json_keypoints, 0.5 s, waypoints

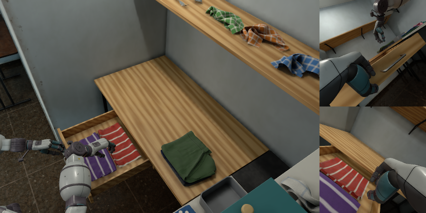R 721 -69 905, 27 3 -96, 96 12 27, 30, tips 21 33 153, 30 83 154, 6 83 155. L 488 205 752, 60 -24 -76, -70 30 -65, 29, tips 22 -33 153, 29 -82 155, 6 -81 154. Base. Camera 482 -986 2212, 39 59 -71, 85 -53 2
{"right": {"points": [688.6, -73.0, 1020.2, 696.7, -72.2, 897.9, 744.4, -66.3, 911.2], "thumb": [21.4, 33.1, 153.1], "index": [29.9, 83.3, 154.3], "middle": [6.0, 83.3, 154.6]}, "left": {"points": [415.3, 233.8, 842.8, 470.8, 211.8, 735.9, 504.8, 197.2, 767.7], "thumb": [21.5, -32.7, 153.5], "index": [29.3, -82.4, 154.8], "middle": [6.2, -81.5, 153.7]}, "base": [0.0, 0.0, 0.000]}

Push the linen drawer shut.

{"right": {"points": [689.0, -73.3, 1020.1, 697.0, -72.4, 897.8, 744.6, -66.5, 911.1], "thumb": [21.4, 33.6, 153.1], "index": [29.9, 83.4, 154.3], "middle": [5.7, 82.5, 154.1]}, "left": {"points": [452.9, 234.4, 844.1, 506.4, 212.9, 736.0, 541.4, 197.9, 767.6], "thumb": [21.6, -32.5, 153.5], "index": [29.7, -81.7, 154.4], "middle": [5.2, -84.2, 154.7]}, "base": [0.5, 0.0, 0.000]}
